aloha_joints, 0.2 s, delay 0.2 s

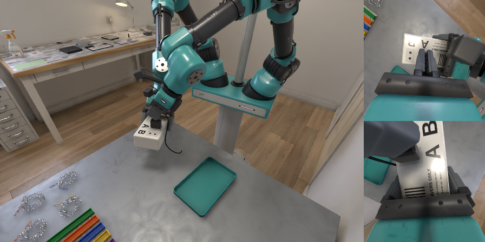R joints -13 41 102 63 -11 98, 684 -84 126, 68 24 -69, 35 -94 2, 85. L joints -25 47 82 6 33 127, 715 -60 208, 26 -49 -83, -93 -35 -9, 4. Camera 1077 276 547, -67 -43 -61, -54 84 0
[-0.430, 0.815, 1.433, 0.098, 0.577, 2.208, 0.05, -0.229, 0.716, 1.780, 1.105, -0.189, 1.706, 0.90]

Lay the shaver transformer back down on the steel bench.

[-0.430, 0.816, 1.428, 0.099, 0.581, 2.208, 0.42, -0.234, 0.712, 1.785, 1.067, -0.193, 1.744, 0.80]
